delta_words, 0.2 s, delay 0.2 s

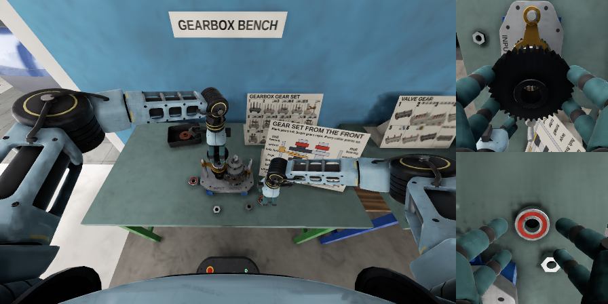R 170 665 270, 0 100 0, -1 0 -100, 45, tips 19 -31 131, 19 30 131, -19 31 132, -19 -31 131. L -39 470 371, 0 100 0, 1 0 100, 66, tips 20 40 130, 19 -42 131, -19 -41 131, -19 40 131. Base. Head 0 52. Camera 726, 0 79 62, 100 0 0

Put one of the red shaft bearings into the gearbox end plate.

R left 1 down 17 open 1t500499500i500500500m500500500r500500500 L down 12 close 15t499480497i501531494m501530494r501471494 B500500500
